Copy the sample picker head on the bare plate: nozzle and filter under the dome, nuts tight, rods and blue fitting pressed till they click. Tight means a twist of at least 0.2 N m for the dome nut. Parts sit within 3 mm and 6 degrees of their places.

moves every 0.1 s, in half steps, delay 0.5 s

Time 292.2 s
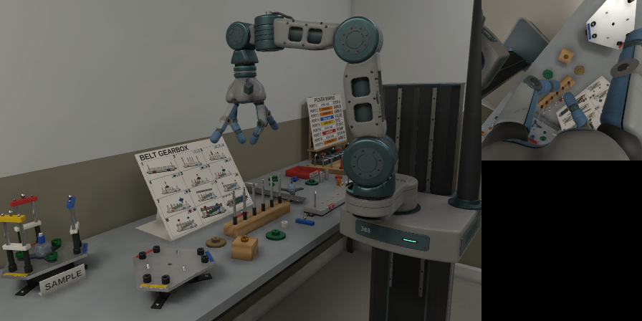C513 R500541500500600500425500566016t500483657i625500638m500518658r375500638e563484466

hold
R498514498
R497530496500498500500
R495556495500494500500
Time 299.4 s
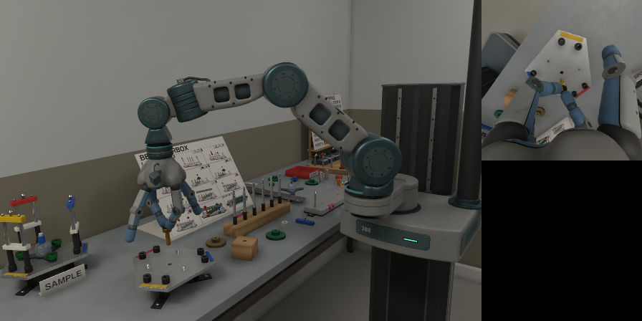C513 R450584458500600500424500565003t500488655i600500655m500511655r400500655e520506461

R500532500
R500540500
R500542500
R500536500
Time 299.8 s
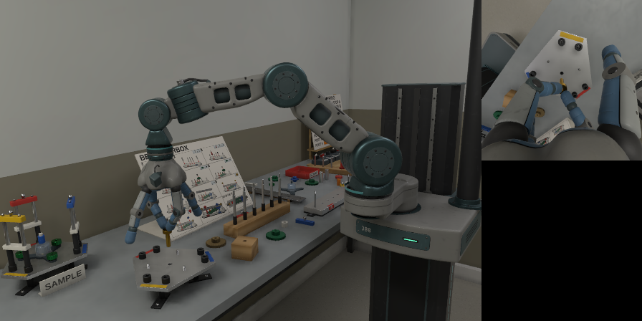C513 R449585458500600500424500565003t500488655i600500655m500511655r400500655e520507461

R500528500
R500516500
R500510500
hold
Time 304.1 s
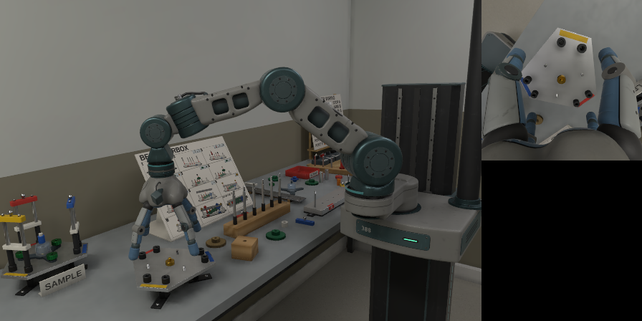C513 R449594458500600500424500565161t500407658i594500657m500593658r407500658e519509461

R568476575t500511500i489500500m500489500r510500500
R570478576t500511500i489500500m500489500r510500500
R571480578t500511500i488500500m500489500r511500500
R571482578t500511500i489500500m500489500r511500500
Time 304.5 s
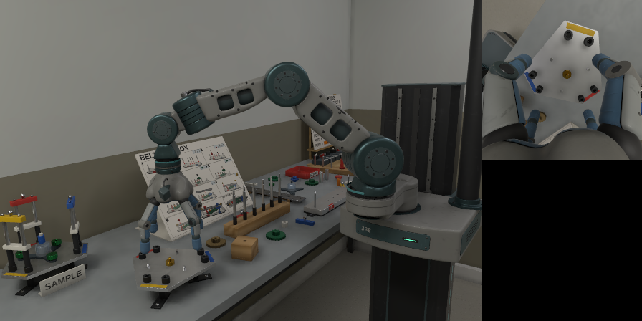C513 R456592465500600500424500565138t500422658i579500658m500579658r420500658e526503464

R571482578t500511500i488500500m500489500r511500500
R569482580t500512500i488500500m500489500r511500500
R569482580t500512500i488500500m500488500r511500500
R569482578t500513500i488500500m500488500r512500500
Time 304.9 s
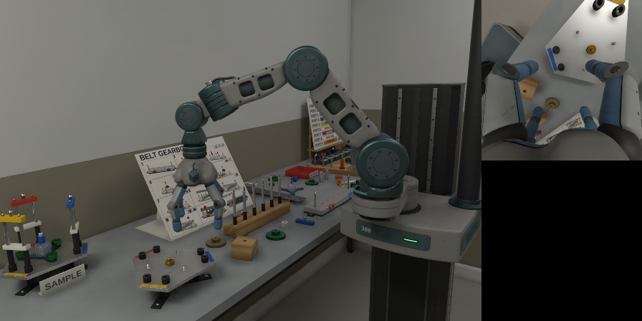C513 R470587481499600500424500565111t500436658i565500658m500566658r433500658e538495468

R570482576t500513500i487500500m500487500r513500500
R571482578t500513499i487500499m500487499r513500499
R569484578t500512499i487500499m500487499r513500499
R569484578t500506500i489500500m500487500r513500500
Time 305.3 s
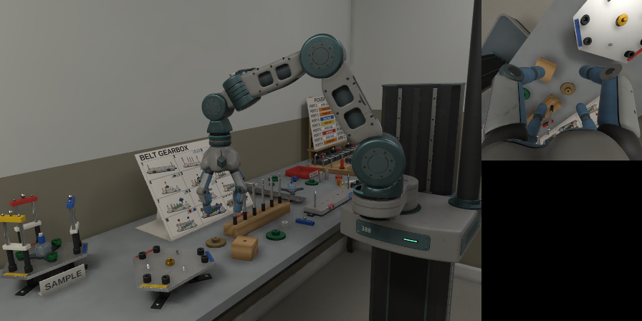C513 R485583497499600500424500565084t500450658i551500658m500553658r446500658e548490472

R571484578t500504500i495500500m500495500r510500500
R572488576i496500500m500495500r505500500
R572496574t500503499i497500499m500497499r503500499
R571502570t500506498i492500497m500491497r507500497
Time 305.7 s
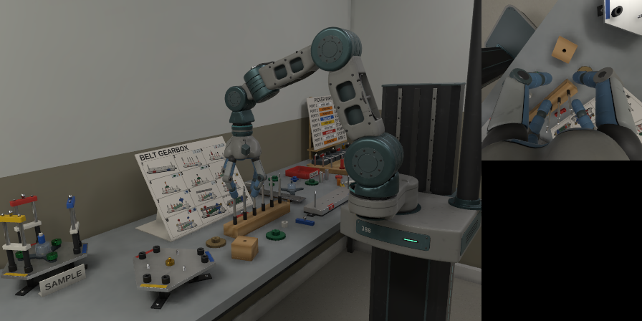C513 R500579514499600500424500565053t500467658i537500657m500538658r460500658e555487475

R567504565t500500501i499500500m500499500r501500500
R552504549t500498501i501500501r500500501e505506521
R533504533
R516502514
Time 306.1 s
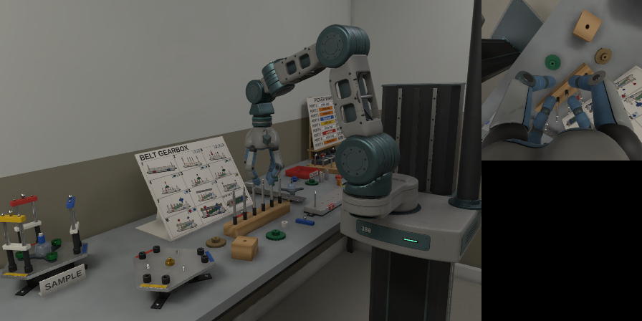C513 R515577531499600500424500565038t500472657i529500657m500529658r471500658e558486479

R505502505
hold
hold
R500514500
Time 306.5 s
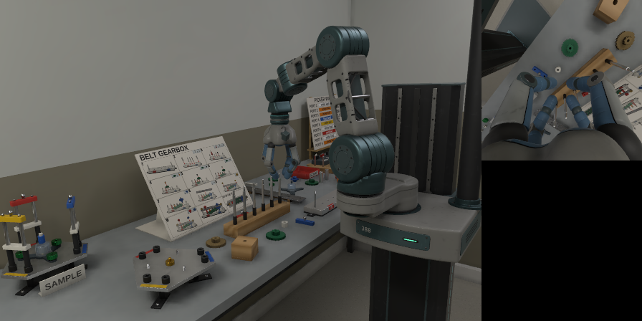C513 R527578543500600500424500565034t500473658i526500657m500527657r473500657e559487483

R500534500
R500562500
R500584500
R500598500
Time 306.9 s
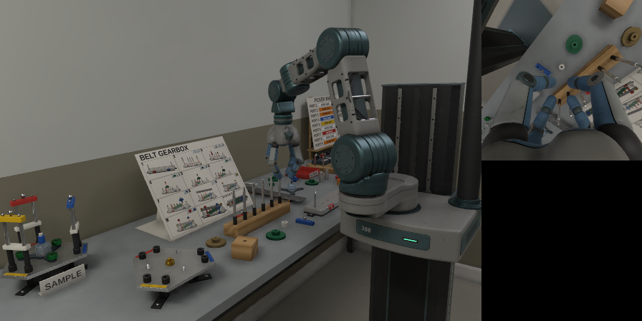C513 R529578544500600500424500565036t500472658i527500657m500527657r472500658e559487484

R500602500
R500602500
R500594498
R500576498
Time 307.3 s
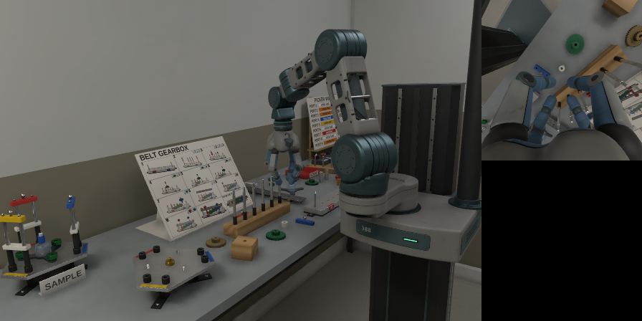C513 R529587544500600500424500565036t500472658i527500657m500527657r472500658e556489488

R500556500
R500536500
R500520500
hold
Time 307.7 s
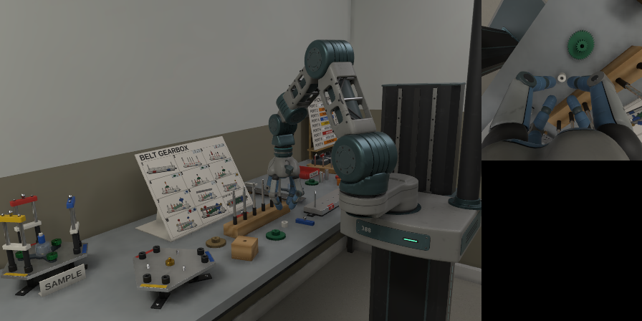C513 R529609544500600500424501565036t500472658i527500657m500527657r472500658e551495499

hold
hold
Rt500505500i495500500m500495500r505500500
hold
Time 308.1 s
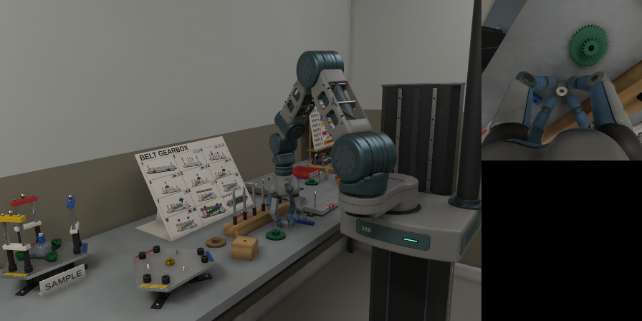C513 R529620544500600500424500565036t500472658i527500657m500527657r472500658e549499503

Rt500505500i495500500m500495500r506500500
Rt500505500i495500500m500495500r506500500
Rt500505500i495500500m500495500r505500500
Rt500505500i495500500m500495500r506500500
Rt500506500i495500500m500495500r506500500
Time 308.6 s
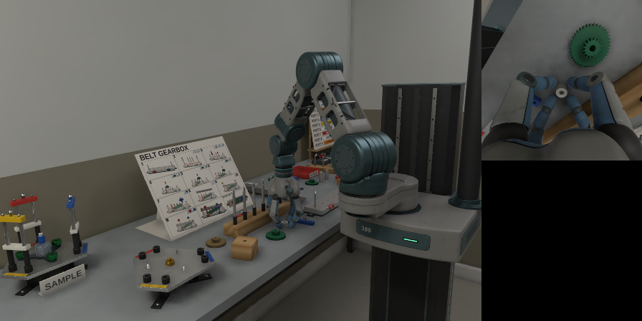C513 R529620544500600500424500565029t500476658i524500657m500524657r476500658e549499503

Rt500503498i497500498m500497498r504500498
Rt500506496i491500495m500491495r509500495
Rt500509494i485500492m500485492r515500491
R500498500t500510495i485500492m500485492r516500491
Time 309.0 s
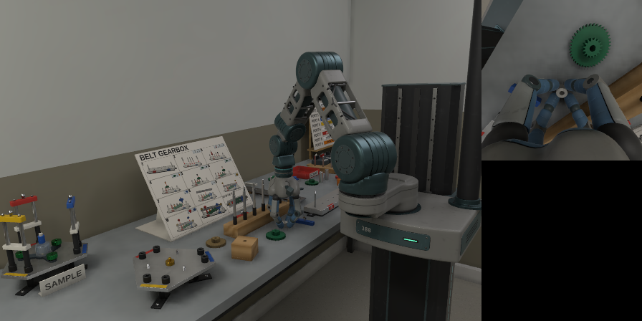C513 R529620544500600500424500565020t500481658i519500658m500520658r481500658e549499503

R500490500r515500492
R500470500t500509496
R500444500
R500422500
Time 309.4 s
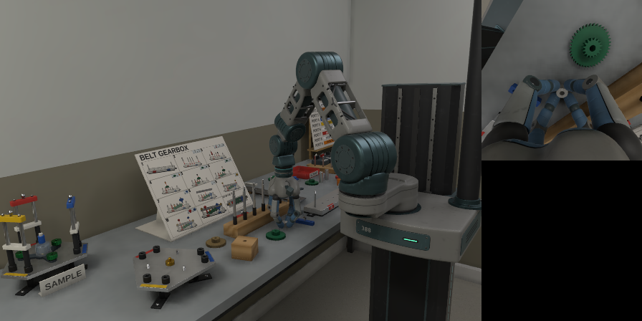C513 R529620544500600500424500565017t500483657i518500657m500518657r483500657e549499503

R498408498
R488412488
R475430471
R457456454
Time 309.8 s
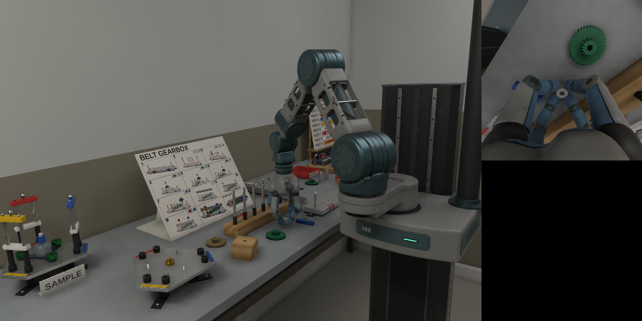C513 R529614544500600500424500565016t500483657i518500657m500518657r483500657e550496500

R440480436
R430494424
R427500420
R427500422
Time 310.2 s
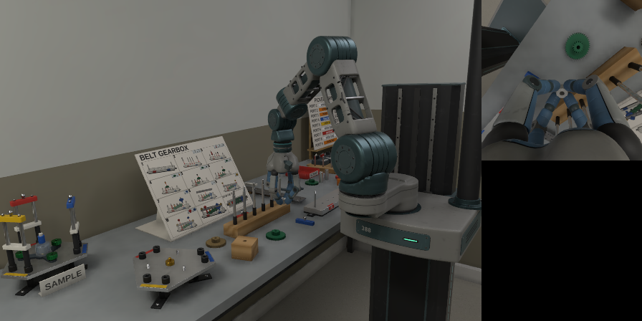C513 R526596541500600501424500565016t500483657i518500657m500518657r483500657e555489489

R427502422
R425500420
R425500420e480514473
R427500420
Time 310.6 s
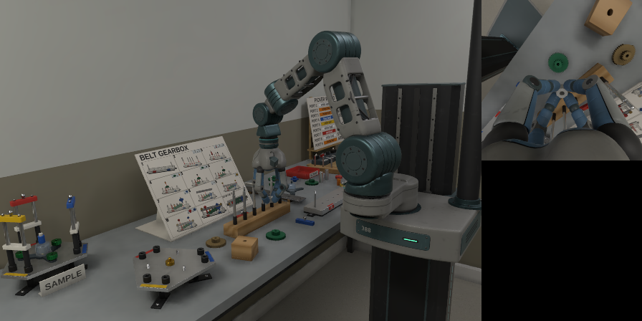C513 R512594526500600500424500565016t500483657i518500657m500518657r483500657e553489482

R427500420
R425500422
R425500422
R427500422
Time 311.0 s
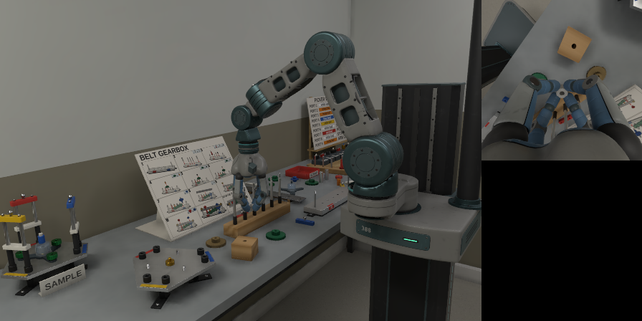C513 R497594509501600500424500565016t500483657i518500657m500518657r483500657e548491476

R427500422
R427500422
R427500420
R427502420
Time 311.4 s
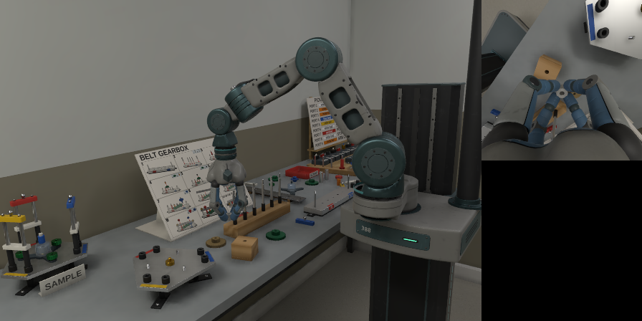C513 R481594492501600500424500565016t500483657i518500657m500518657r483500657e541494471

R427502422
R435508431
R447518443
R464524461
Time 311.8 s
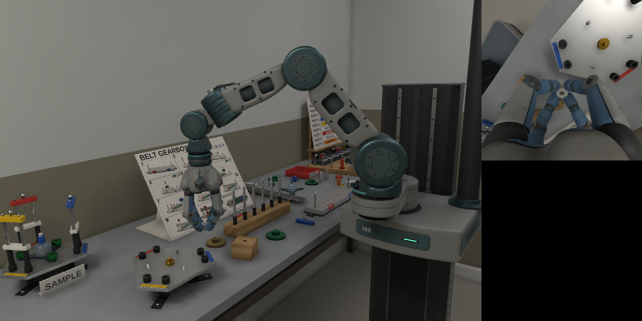C513 R466594475501600500424500565016t500483657i518500657m500518657r483500657e531500466

R481526481
R493520495
hold
R500502500
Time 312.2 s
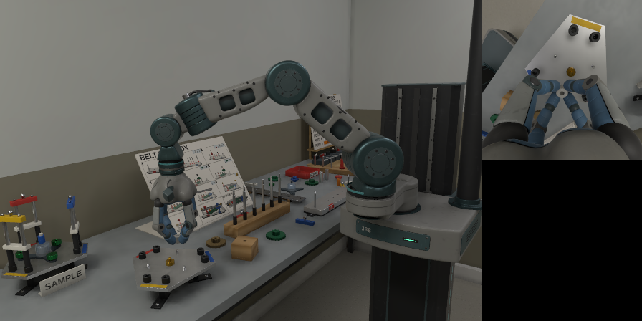C513 R452596461501600501424500565016t500483657i518500657m500518657r483500657e520507462

hold
hold
R500502500
R502506500
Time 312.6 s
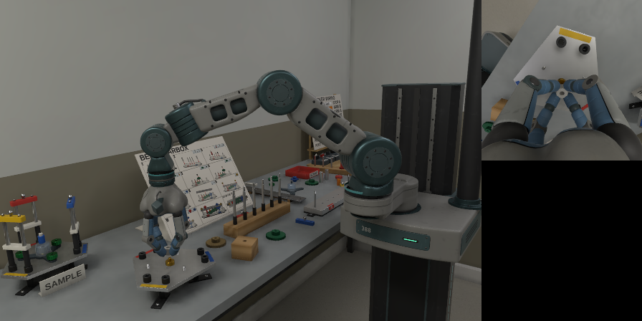C513 R449600458500600500424500565016t500483657i518500657m500518657r483500657e517510461

R502512500
R502516500
R500516500
R500514500
R500510500
R500506500
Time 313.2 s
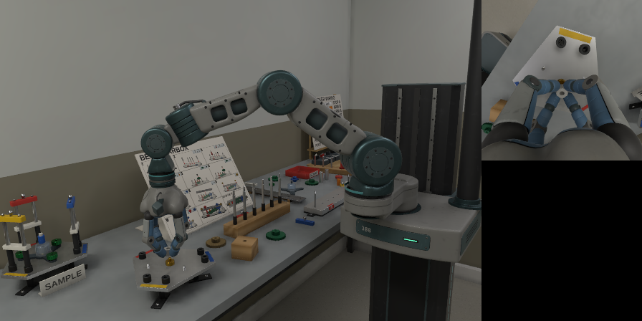C513 R450600458500600500424500565016t500483657i518500657m500518657r483500657e517511461

hold
hold
Rt500506497i489500495m501489495r511500494
Rt500502499i496500498m500496498r504500498
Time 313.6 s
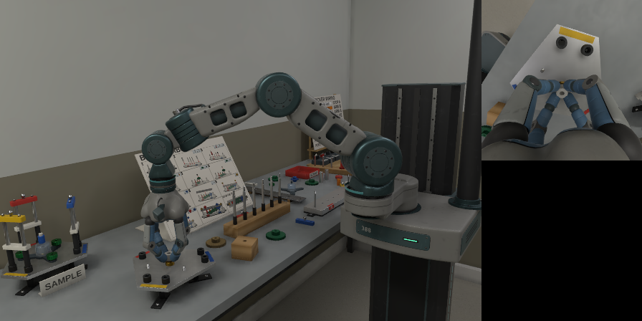C513 R450604458500600500424500565016t500483657i518500657m500518657r483500657e516512461

Rt500499500i501500500m500501500r499500500
Rt500497500i503500500m500503500r497500500
Rt500495500i505500500m500505500r495500500
R500500500t500493500i507500500m500507500r493500500
Rt500495500i504500500m500504500r495500500
hold
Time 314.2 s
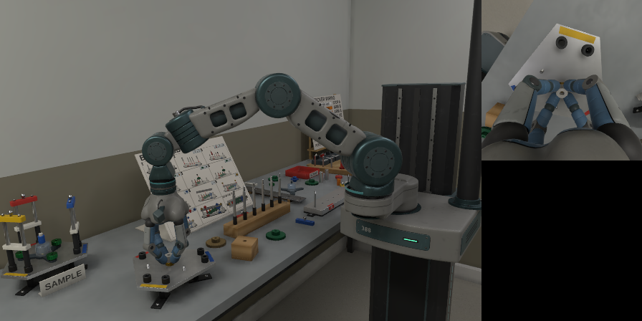C513 R450604458500600500424500565019t500482657i519500657m500519657r482500657e516512461

hold
hold
R500496500
R500488500e508502497
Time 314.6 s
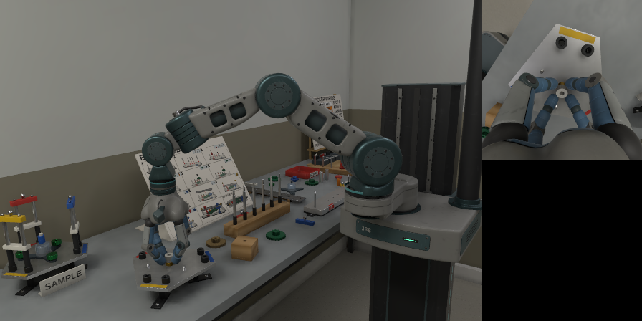C513 R450604458500600500424500565031t500475657i525500657m500525657r475500657e516512461

R500480502
R503466510
R506454525
R512458551500498500500
R519472574
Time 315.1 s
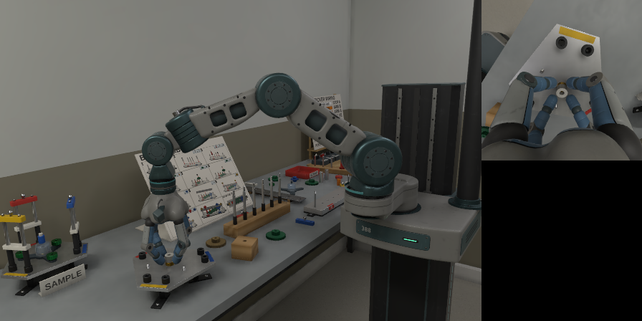C513 R450603458500600500424500565032t500474657i525500657m500525657r475500657e517512460

R522484592500498500500
R523492600
R526494601
R526494601500498500500
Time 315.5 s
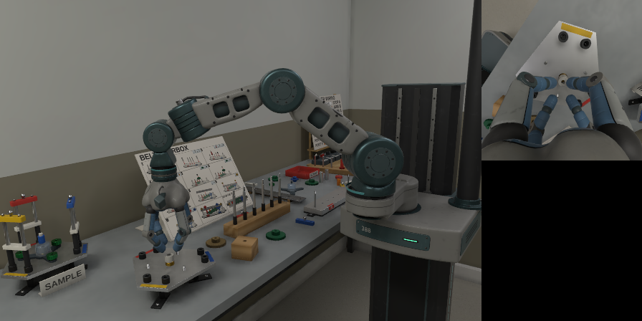C513 R451595463500600500423500564032t500474657i525500657m500525657r475500657e520508463

R526494601
R524494602502498498500
R524494602502498498500
R526494601500498500500
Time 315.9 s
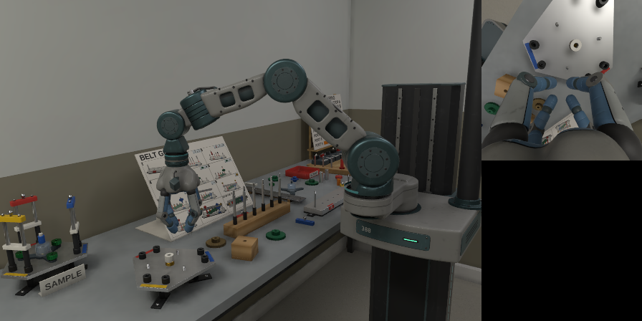C513 R456593484499600500423500564032t500474657i525500657m500525657r475500657e523503472

R526496601500498500500
R526496601
R523496598502498500500
R522494590e498508543
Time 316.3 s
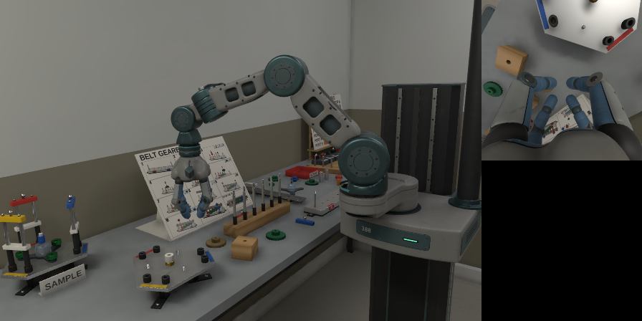C513 R461591505500600500422500562032t500474657i525500657m500525657r475500657e525501482

R517496568e499508533
R511498543500500500500e499506522
R505498521
hold
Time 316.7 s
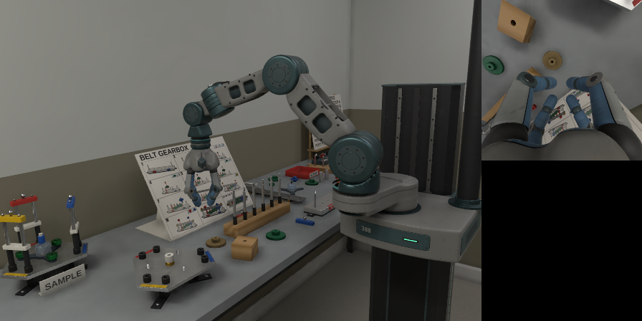C513 R466590527500600500421500561032t500474657i525500657m500525657r475500657e525501492

hold
hold
B500500497
B501500490
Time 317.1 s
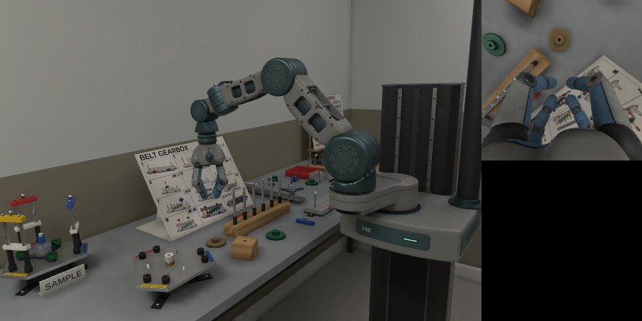C513 R469590537500600500421500561032t500474657i525500657m500525657r475500657e525502498

B502500479
R500500502 B503500467
B504500457
B505500448
R500500502 B505500441
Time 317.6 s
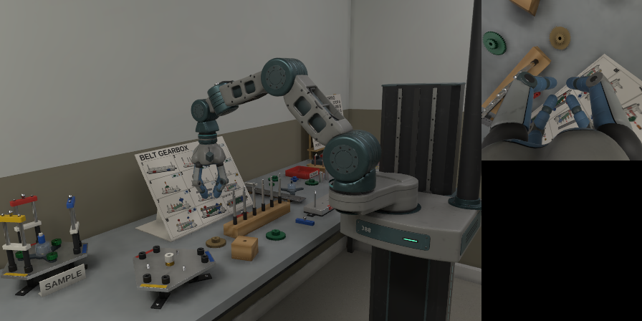C513 R469590538500600500421500561032t500474657i525500657m500525657r475500657e525502498

B506500435
B506500430
B507500425
B507499422
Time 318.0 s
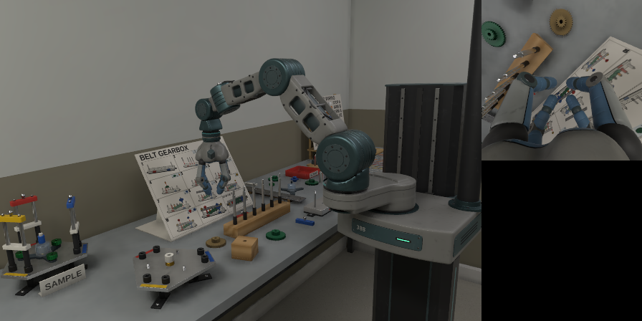C513 R472590552500600500428499569032t500474657i525500657m500525657r475500657e523502507

B507499421
B507499422
B507499425
R500500500 B507499429
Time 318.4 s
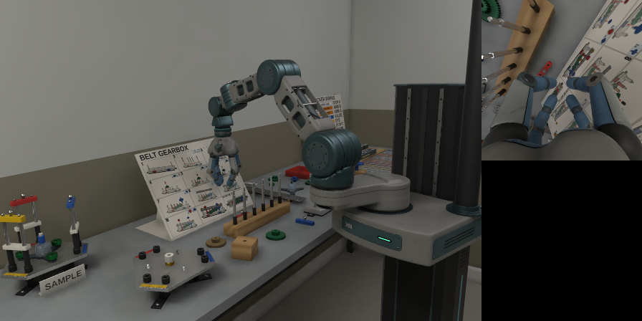C513 R482590576500600500444500583032t500474657i525500657m500525657r475500657e523502523

B506500435
B505500441
B504500449
B504500458
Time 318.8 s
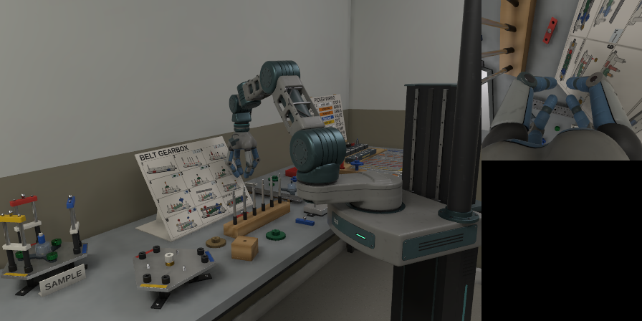C513 R500590602500600500465500594032t500474657i525500657m500525657r475500657e528502540

R498500498 B503500468
B502500478
B501500489
R498500498
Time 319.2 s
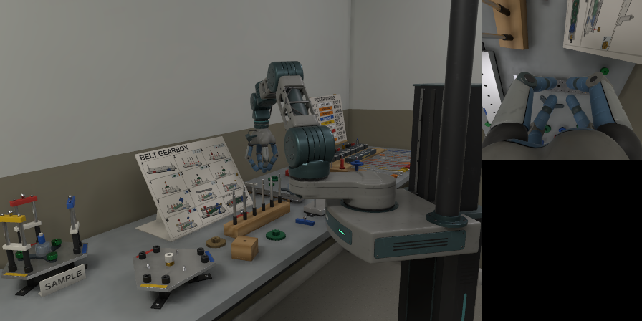C513 R519590619500600500484500599032t500474657i525500657m500525657r475500657e533502553

hold
hold
hold
R509502509t500492500i508500500m500508500r492500500
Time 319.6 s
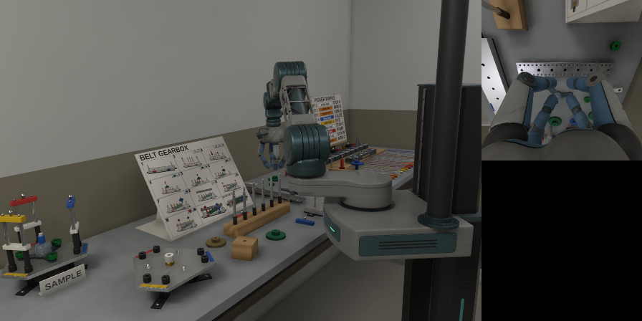C513 R528590625500600500493500600032t500474657i525500657m500525657r475500657e536502557

R521504519t500491500i509500500m500509500r491500500
R540510536i508500500
R554512550500498500500
R561514555
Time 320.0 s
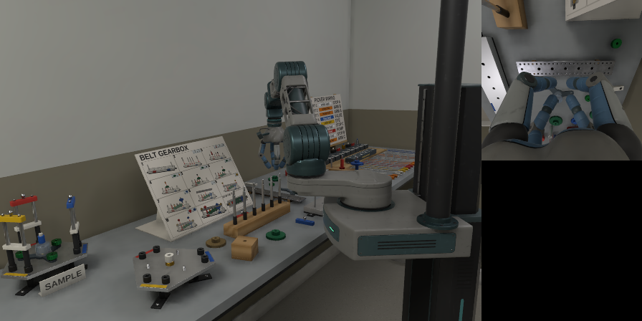C513 R528590625500600500493500600032t500474657i525500657m500525657r475500657e536502557

R561514553
R547510541
R531506528
R514502514
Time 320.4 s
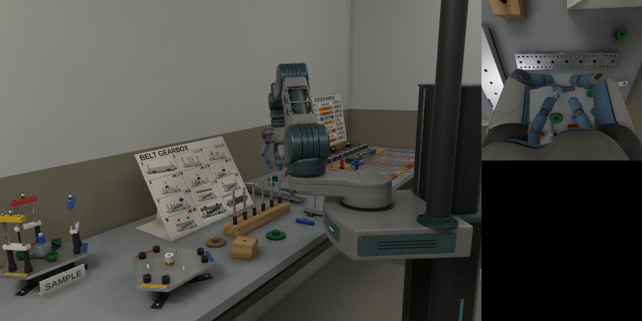C513 R535592632500600500492500600049t500466657i534500657m500534657r466500657e539505563

hold
R500500500
hold
R500502500
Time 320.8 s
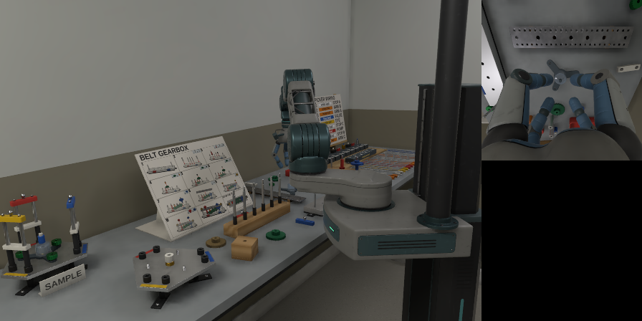C513 R546594641500600500492500600050t500465657i534500657m500534657r466500658e545509572

R502512500
R502528500
R504550499
R504568501
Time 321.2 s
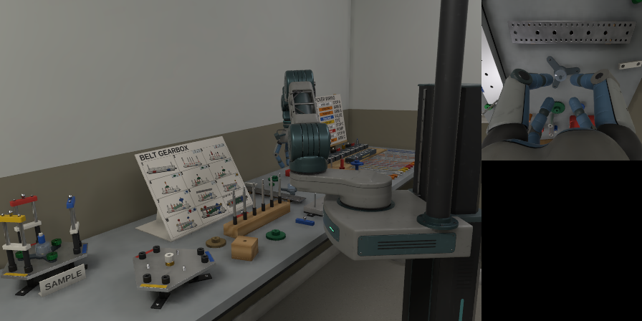C513 R546594642500600500492500600050t500465657i534500657m500534657r466500658e545509572

R504574501
R502568502
R500554500
R500540500
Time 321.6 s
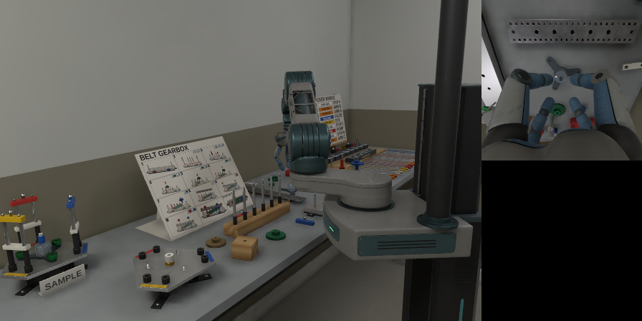C513 R547600642500600500492500600050t500465657i534500657m500534657r466500657e545511574

R500524500
R500514498
R500506500
R500502500
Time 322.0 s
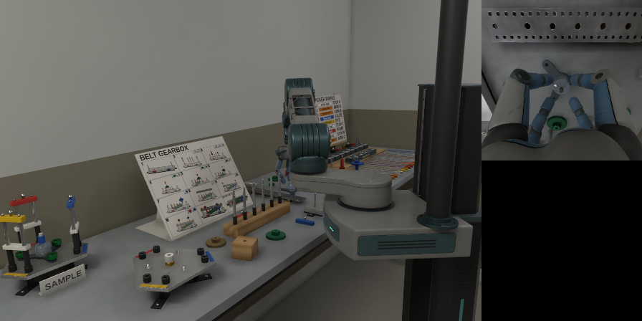C513 R547614642500600500492500600050t500465657i534500657m500534657r466500658e546517578

hold
hold
Rt500504500i495500500m500496500r505500500
hold
